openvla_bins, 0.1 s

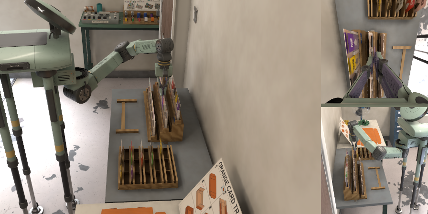R 12 -80 1717, -3 89 46, -100 1 -10, 4. Base. Camera 1108, 4 -84 -54

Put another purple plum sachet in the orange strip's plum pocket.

127 116 147 127 128 128 0 128 128 128
